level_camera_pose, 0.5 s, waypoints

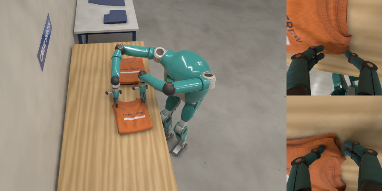R -177 1553 1408, 0 100 -9, -16 8 98, 50, tips 0 -34 145, 12 33 146, -12 33 146. L 36 1522 1437, 2 99 -13, -15 13 98, 52, tips 0 35 146, 12 -34 147, -12 -34 147. Base. Camera 2375, 2 72 70, 100 -3 0
R456888602500600491484508598050t500500500i500500500m500500500 L509881609502599487485513598052t500500500i500500500m500500500 B500500500

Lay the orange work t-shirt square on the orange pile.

R456888602500600492484508598050i500501500m500501500 L508881613502599484484516597052t500500499
